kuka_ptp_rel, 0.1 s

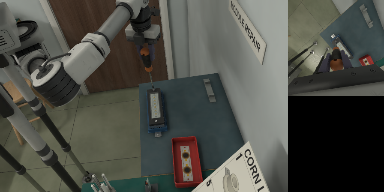R joints 85 103 -74 117 -71 98 -7, 614 -168 219, 0 0 -100, 67 -75 0, 31. Torso joints 672. Camera 358 -880 759, 20 69 -70, 89 -43 -16

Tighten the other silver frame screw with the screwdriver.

PTP_REL {A1 -0.38, A2 -0.28, A3 0.03, A4 -0.21, A5 -0.15, A6 0.67, A7 -12.50}
GRIP(21.8)
